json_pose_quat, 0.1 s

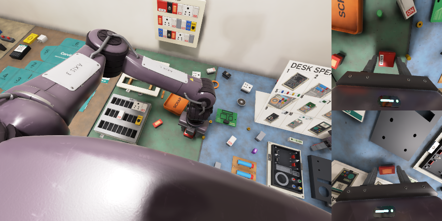R 488 -571 33, 0 0 -100, -54 84 0, 56. L 383 -14 33, 0 0 -100, -12 -99 0, 56. Base. Camera 117 16 715, 44 14 -89, 30 -95 0
{"right": {"position": [0.488, -0.571, 0.033], "rotation": [0.001, 0.283, -0.959, 0.000], "gripper": 0.056}, "left": {"position": [0.383, -0.014, 0.033], "rotation": [0.001, -0.998, 0.061, 0.000], "gripper": 0.056}, "base": [0.000, 0.000, 0.000]}

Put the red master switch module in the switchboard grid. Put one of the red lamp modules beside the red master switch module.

{"left": {"position": [0.385, -0.012, 0.034]}}
